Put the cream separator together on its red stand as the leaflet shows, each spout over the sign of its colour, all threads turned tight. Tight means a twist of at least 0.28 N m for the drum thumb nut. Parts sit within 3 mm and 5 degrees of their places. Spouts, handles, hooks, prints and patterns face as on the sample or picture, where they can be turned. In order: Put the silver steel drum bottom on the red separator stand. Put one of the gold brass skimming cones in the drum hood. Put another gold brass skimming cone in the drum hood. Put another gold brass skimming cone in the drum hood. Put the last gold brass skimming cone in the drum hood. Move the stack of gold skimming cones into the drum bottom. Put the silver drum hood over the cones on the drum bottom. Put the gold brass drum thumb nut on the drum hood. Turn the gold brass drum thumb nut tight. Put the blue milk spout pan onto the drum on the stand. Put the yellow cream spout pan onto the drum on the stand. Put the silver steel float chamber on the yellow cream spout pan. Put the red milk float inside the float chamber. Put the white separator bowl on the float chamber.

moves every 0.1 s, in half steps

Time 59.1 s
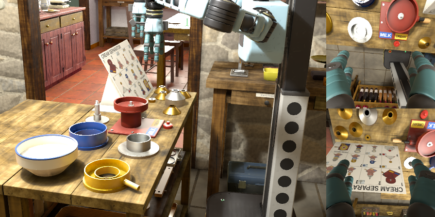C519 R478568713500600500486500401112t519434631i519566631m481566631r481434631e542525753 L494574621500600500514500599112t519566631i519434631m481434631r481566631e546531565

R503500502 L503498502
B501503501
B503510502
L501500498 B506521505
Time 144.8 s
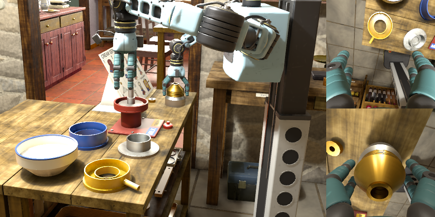C519 R520641724500600500600500503093t519445631i519554631m481555631r481446631e584544727 L476574533500600500501500600112t519566631i519434631m481434631r481566631e534531485

R501508498
R503504500
hold
hold
hold
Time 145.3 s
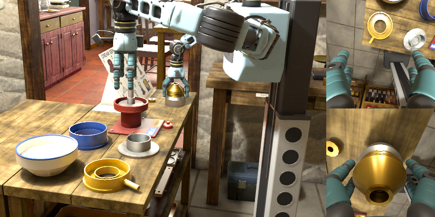C519 R520642724500600500600500503093t519445631i519554631m481555631r481446631e584544727 L476574533500600500501500600112t519566631i519434631m481434631r481566631e534531485

Rt500506500i500494500m500494500r500506500
Rt500512500i500488500m500488500r500512500
Rt500512500i500488500r500512500
Rt500504500i500494500m500494500r500506500
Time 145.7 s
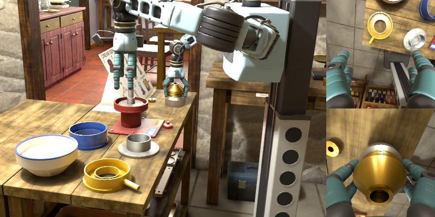C519 R520642724500600500600500503075t519454631i519545631m481546631r481455631e584544727 L476574533500600500501500600112t519566631i519434631m481434631r481566631e534531485

Rt500512500i500481499m500481499r500519499
Rt500524498i500464494m500463494r500536494
Rt500531495i500455489m500454489r500545489
Rt500524498i500465494m500464494r500535494
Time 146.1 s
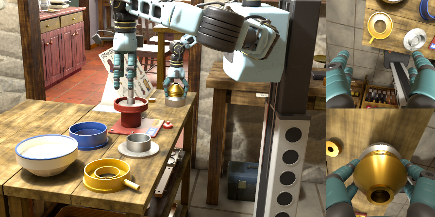C519 R520642724500600500600500503070t519456631i519542631m481544631r481457631e584544727 L476574533500600500501500600112t519566631i519434631m481434631r481566631e534531485

Rt499520498i500470495m500468495r500531495
Rt499517499i500473497m500472497r500527497
Rt499516499i500475497m500474497r500525497
Rt499515500i500477498m500476498r500523498
Rt499514500
Ri500478498
Rt499516499i500475497m500474497r500525497
Rt499518499i500473497m500471497r500528497
hold
R501496498
R501492498
R501488498t499519499i501472496m501471496r501529496
R501484498i501471496m501470496r501529496
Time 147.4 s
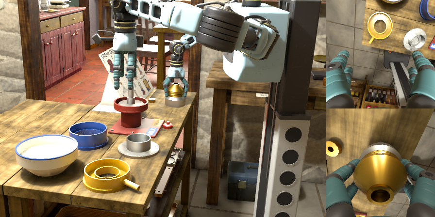C519 R520642724500600500600500503070t519456631i519542632m481544632r481457632e584544727 L476574534500600500501500600112t519566631i519434631m481434631r481566631e534531485

R501482498t499519498i501470495m501469495r501530495
Ri501470495m501469495r501530495
hold
hold
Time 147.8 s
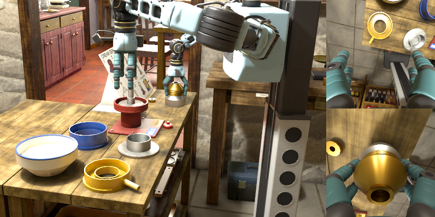C519 R520640724500600500600500503070t519456631i519542632m481544632r481457632e585544727 L476573534500600500501500600112t519566631i519434631m481434631r481566631e534531485

R501488498i501472496m501470496r501529496
hold
Rt499518499i501472496m501471496r501528496
hold
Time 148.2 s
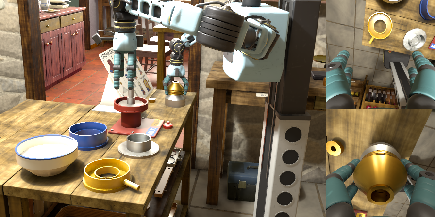C519 R520640724500600500600500503070t519456631i519543632m481544632r481457632e585543727 L476573534500600500501500600112t519566631i519434631m481434631r481566631e534531485

hold
R501492498
R501480498i501472496m501470496r501528496
R502464497
R500448493i501472496m501470496r501528496e524500495
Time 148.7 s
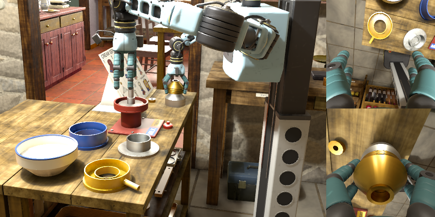C519 R520637724500600500600500503070t519456631i519543632m481544632r481457632e586543727 L475574534500600500501500600112t519566631i519434631m481434631r481566631e534531485

R498436489i501472496m501470496r501529496
R490424480i501471496m501470496r501529496
R484418471i501471496m501470496r501529496
R475414457i501471496m501470496r501529496
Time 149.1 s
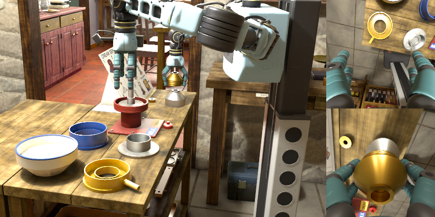C519 R518626721500600500600500503070t519456631i519542632m481544632r481457632e589543726 L476573534500600500501500600112t519566631i519434631m481434631r481566631e534531485

R468414442i501471496m501470496r501529496
R459416428t499519498i502471495m502469495r502529495
R451422415i502471495m502469495r502529495
R445432406i502471496m502469496r502529496
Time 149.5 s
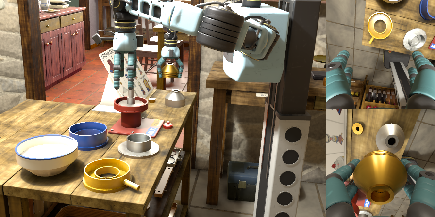C519 R511614710500600500600500503070t519456631i519543632m481544632r481457632e586543727 L476574534500600500501500600112t519566631i519434631m481434631r481566631e534531485

R441440398i502471496m502470496r502529496
R438450395t499518499i502472496m502471496r502528496
R437456392i502472496m502471496r502527496
R437462392i502473496m502471496r502527496
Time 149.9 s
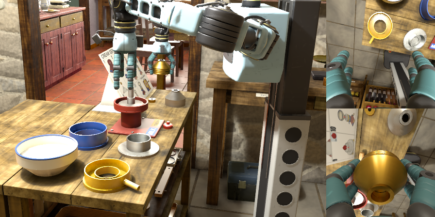C519 R501607694500600500600500503070t519456631i519543632m481544632r481457632e571545728 L475574534500600500501500600112t519566631i519434631m481434631r481566631e534531485

R437466390i502473496m502471496r502527496
R437470390i502472496m502471496r502528496e375508478
R437472390500500500500i502472496m502471496r502528496
R437476390i502472496m502471496r502528496
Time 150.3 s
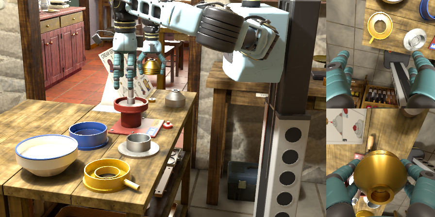C519 R490603676501600500600499503070t519456631i519543632m481544632r481457632e552547725 L475574534500600500501500600112t519566631i519434631m481434631r481566631e534531485

R437482390i502472496m502470496r502528496
R439486394t498518499i502472496m502470496r502528496
R443490402i502472496m502470496r502528496
R450494412i502472496m502470496r502528496
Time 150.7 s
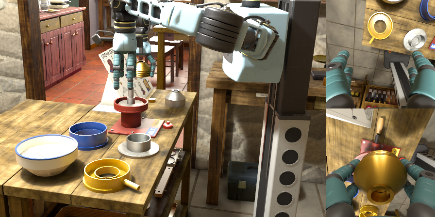C519 R480602660501600501600499503070t519456631i519543632m481544632r481457632e533548717 L475574533500600500501500600112t519566631i519434631m481434631r481566631e534531485

R456496421t499519498i502471495m502469495r502529495
R464498434t499520498i502470495m502468495r502530495
R468500445i502470495m502468495r502530495
R476500458i502470495m502469495r502530495e464498464
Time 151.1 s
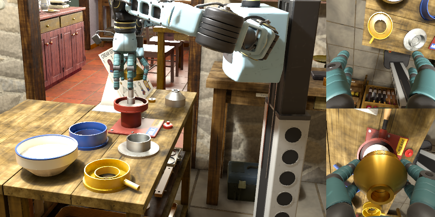C519 R473602649501600501600499503070t519456631i519543632m481544632r481457632e523549708 L475574533500600500501500600112t519566631i519434631m481434631r481566631e534531485

R484500468t499519498i502471495m502469495r502529495e474494474
R490496480i502471496m502470496r502529496
Rt499518499i502472496m502470496r502528496
Ri502472496m502470496r502528496
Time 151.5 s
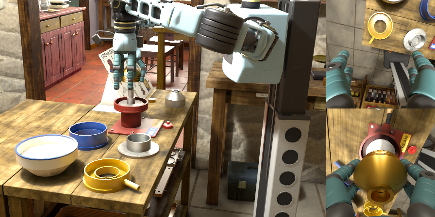C519 R471603646501600501600499503070t519456631i519543632m481544632r481457632e520549705 L475574533500600500501500600112t519566631i519434631m481434631r481566631e534531485

R503494500i502472496m502470496r502528496
Ri502472496m502470496r502528496
Rt499519498i502471495m502469495r502529495
Ri502471495m502469495r502529495
Ri502471495m502469495r502529495
R504492501i503471496m503470496r503529496
Rt499518499i503472496m503471496r503528496
Ri503473496m503471496r503527496
Ri503473496m503471496r503527496
Ri503472496m503471496r503527496
Ri503472496m503470496r503528496
Ri503472496m503470496r503528496
R503498502i503472496m503470496r503528496
R502504504i503472496m503470496r503528496
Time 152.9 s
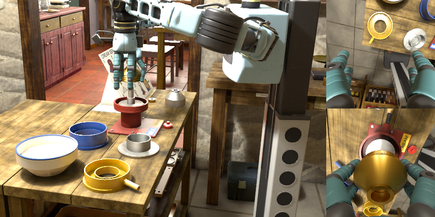C519 R471603646500600500600500503070t519456631i519543632m481544632r481457632e520548705 L475574533500600500501500600112t519566631i519434631m481434631r481566631e534531485

R502516504499498502500i503472496m503470496r503528496
R503528502i503472496m503470496r503528496
R503540502i503472496m503470496r503528496
R504544501i503472496m503470496r503528496
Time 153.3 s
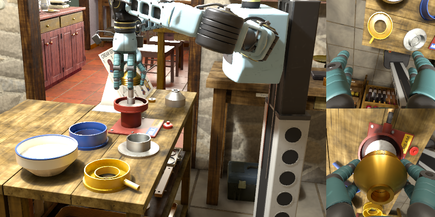C519 R471607646500600500600500504070t519456631i519543632m481544632r481457632e521550706 L475574533500600500501500600112t519566631i519434631m481434631r481566631e534531485

R504542501i503472496m503470496r503528496
R503538500i503471496m503470496r503529496
R503532500t499519499i503471496m503470496r503529496
R503528500i503471496m503469496r503529496
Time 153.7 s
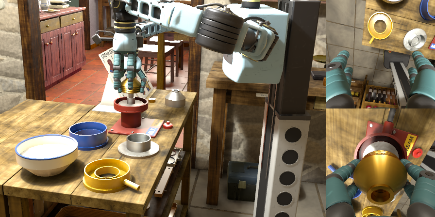C519 R471615646500600500600500504070t519456631i519543632m481544632r481457632e521553705 L475574533500600500501500600112t519566631i519434631m481434631r481566631e534531485

R503526500i503471495m503469495r503529495
R503526500i503471495m503469495r503529495
R503528500i503470495m503469495r503530495
R503528500i503470495m503469495r503529495
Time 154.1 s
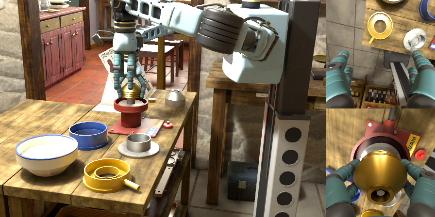C519 R472620647500600500600500504070t519456631i519543632m481544632r481457632e521555705 L476574533500600500501500600112t519566631i519434631m481434631r481566631e534531485

R503524500i503471495m503469495r503529495
R503520500i503471495m503469495r503529495
R503516500i503471495m503469495r503529495
R502512501i503471495m503469495r503529495
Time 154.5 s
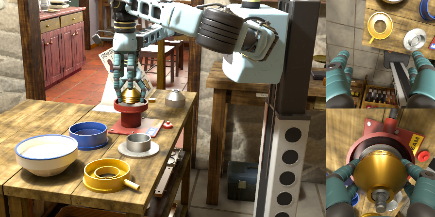C519 R472625646500600500600500504070t519456631i519543632m481544632r481457632e520557704 L475574533500600500501500600112t519566631i519434631m481434631r481566631e534531485

R502506501t498519498i503471495m503469495r503529495
Ri503471495m503469495r503529495
R503496500i503471495m503469495r503529495
Ri503471495m503469495r503529495
Ri503471496m503469496r503529496
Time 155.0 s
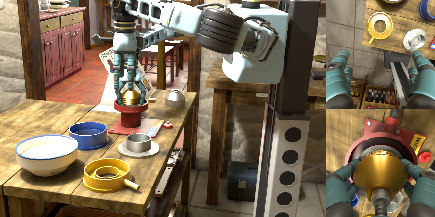C519 R471626646500600500600500504070t519456631i519543632m481544632r481457632e520558704 L475574533500600500501500600112t519566631i519434631m481434631r481566631e534531485

Ri503471496m503470496r503528496
R503500500t499514500i503478498m503477498r503522498
Rt500505500i501493500m501492500r501507500
Rt500499500i500501500m500501500r500499500
Rt500497500i500503500m500503500r500497500
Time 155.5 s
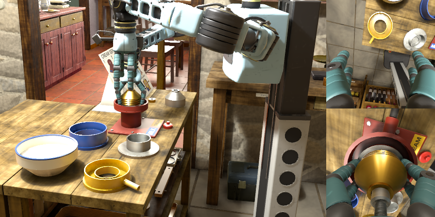C519 R471627646500600500600500504072t519455631i519544632m481546632r481456632e520558704 L476574533500600500501500600112t519566631i519434631m481434631r481566631e534531485

Rt500495500i500505500m500505500r500495500
Rt500483499i500518499m500518499r500482499
Rt500480499i500523499m500520499r500479499
Rt500485499i500517499m500515499r500484499
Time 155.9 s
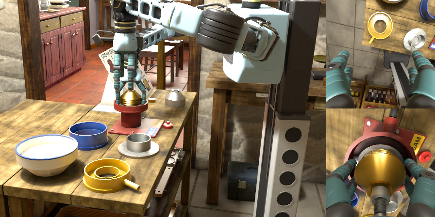C519 R472626646500600500600500504089t519447633i519552634m481551634r481448634e520558704 L476574533500600500501500600112t519566631i519434631m481434631r481566631e534531485

R502502501t500484498i500516498m500518497r500483498
Rt500482495i500519494m500521494r500481495
Rt500479493i500522492m500524492r500478493
Rt500477492i500525491m500527490r500476491
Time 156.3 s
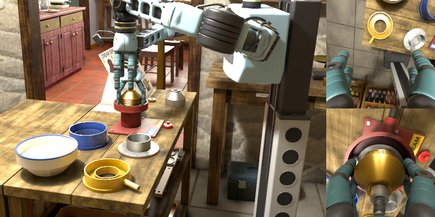C519 R472626646500600500600500504089t519446635i519551635m481551636r481447636e520558704 L476574533500600500501500600112t519566631i519434631m481434631r481566631e534531485

Rt500475490i500528489m500530488r500474489
R499498502t500473489i500530488m500533487r500472488
R499490502t500471487i500533486m500535485r500469486
R499478502t500469485i500535484m500538483r500467485
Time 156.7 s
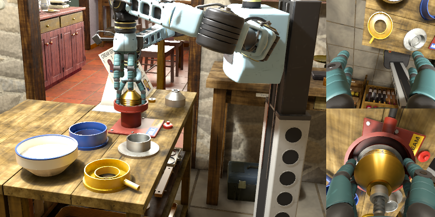C519 R472626646500600500600500504089t518446636i519551636m481550637r481447636e520558704 L476574533500600500501500600112t519566631i519434631m481434631r481566631e534532485

R499462502t500467483i500538482m500541480r500465483
R499434502t501466481i500541479m500543477r500463481
R500408500t502464480i500543477m500545474r500462479
R506402499t502488493i500516491m500521487r500483490
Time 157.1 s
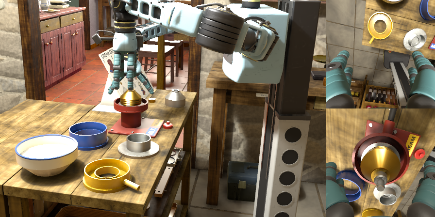C519 R472616646500600500600500504112t519413619i519587619m481589618r481414620e521555705 L476573533500600500501500600112t519566631i519434631m481434631r481566631e534531485

R504408501t500513508i500487507m500487507r500511506
R506422509t500520512i500479512m500478513r500519511
R512438521t500515508i500483509m500481510r500517509
R525462540t500508504i500490505
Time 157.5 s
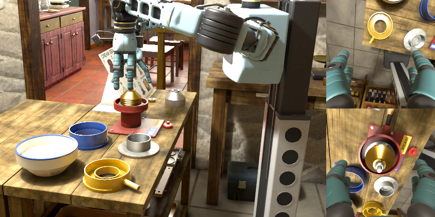C519 R473604648500600500600500504112t519432630i519569629m481570629r481431630e522550707 L475574533500600500501500600112t519566631i519434631m481434631r481566631e534531485

R540486561m500494502
R553510583e568496557
R563528600e589496568
R572546615
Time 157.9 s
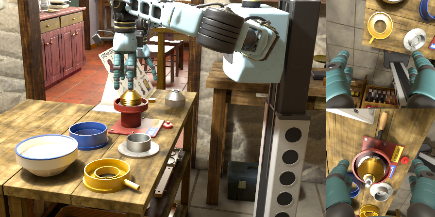C519 R480605661499600500600501504112t519434631i519566631m481566630r481434631e532549716 L476574533500600500501500600112t519566631i519434631m481434631r481566631e534531485

R578558624m500500501
R582564629
R585568631
R585568631
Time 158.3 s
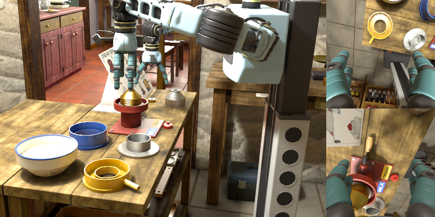C519 R491614679499600499600501504112t519434631i519566631m481566631r481434631e552550725 L476574533500600500501500600112t519566631i519434631m481434631r481566631e534532485

R585568631
R584564633
R584562633
R580554628
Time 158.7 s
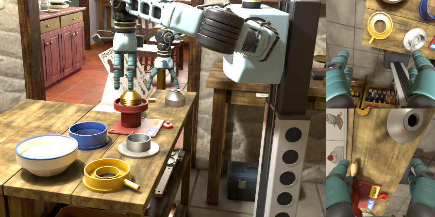C519 R506627703500600499600500504112t519434631i519566631m481566631r481434631e573547728 L476574533500600500501500600112t519566631i519434631m481434631r481566631e534532485

R577546618
R566534603
R558524587
R543514566
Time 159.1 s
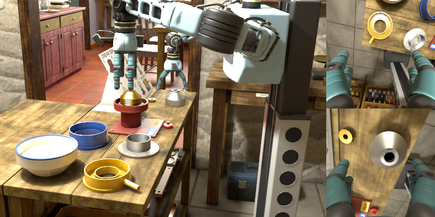C519 R517632719500600499600500504112t519434631i519566631m481566631r481434631e584543727 L476574533500600500501500600112t519566631i519434631m481434631r481566631e534532485

R532506548
R519502529
hold
hold
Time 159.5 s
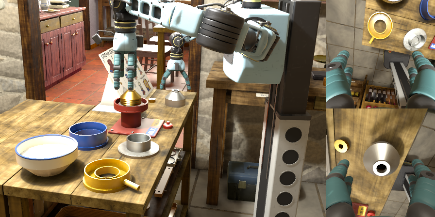C519 R520633724500600500600500504112t519434631i519566631m481566631r481434631e587542726 L476574533500600500501500600112t519566631i519434631m481434631r481566631e534532485

hold
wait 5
R502518497t500505500i500495500m500495500r500506500
R504540495
R504562495i500495500r500505500
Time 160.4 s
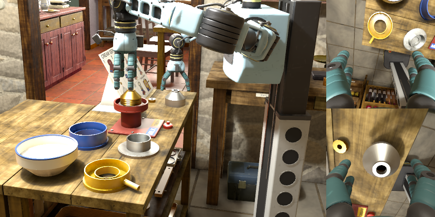C519 R520635724500600500600500504108t519438632i519562631m481563632r481438631e586542726 L476574533500600500501500600112t519566631i519434631m481434631r481566631e534532485

R505572496t500504500i500496500m500496500r500505500
R504566498t500504500i500495500m500496500r500505500
R504552498t500504500m500496500r500505500
R501532498t500504500i500496500m500496500r500505500
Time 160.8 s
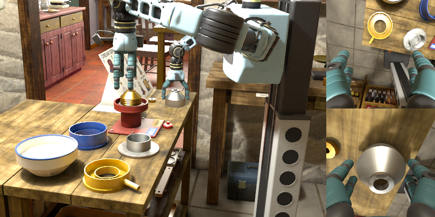C519 R520646724500600500600500504098t519443632i519557631m481558632r481444631e581544727 L476574533500600500501500600112t519566631i519434631m481434631r481566631e534532485

R503518500t500504500i500496500m500496500r500505500
Rt500504500i500496500r500505500
Rt500504500i500496500m500497500r500505500
Rt500504500i500501500m500497500r500501500
Rt500499500m500497500
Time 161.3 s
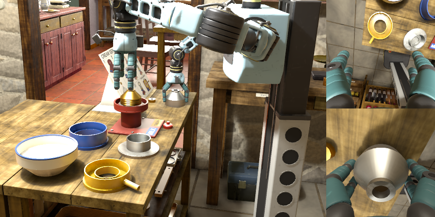C519 R520649724500600500600500504090t519448631i519554631m481554631r481448631e579545728 L476574533500600500501500600112t519566631i519434631m481434631r481566631e534532485

Rt500504500i500491501m500493501r500509501
Rt500514501i500475501m500477501r500525500
R501498498t500525499i500461497m500462498r500540496
R501496498t500526499i500459496m500459497r500542495
R501490498
R501484498m500460496
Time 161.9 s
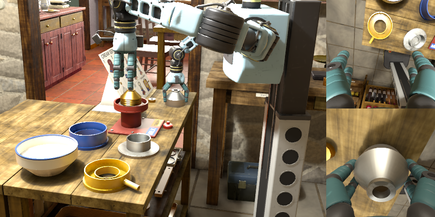C519 R520648724500600500600500504085t519450631i519552632m481552632r481450631e580545728 L476574534500600500501500600112t519566631i519434631m481434631r481566631e534532485

R501468498
R501450496
R495428489
R491408479
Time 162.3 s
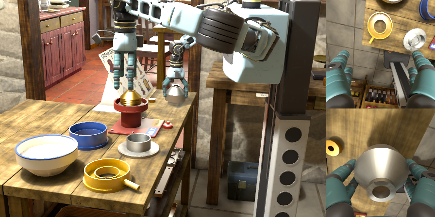C519 R520642724500600500600500504085t519450631i519552632m481552632r481450631e583543727 L476574534500600500501500600112t519566631i519434631m481434631r481566631e534532485

R478390459e528494496
R465380440
R451378417
R443384402
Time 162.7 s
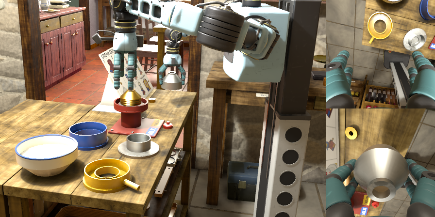C519 R514622714500600500600500504085t519450631i519552632m481552632r481450631e586542727 L476573534500600500501500600112t519566631i519434631m481434631r481566631e534531485

R434392387
R428400381
R426410374
R424418370500500500500
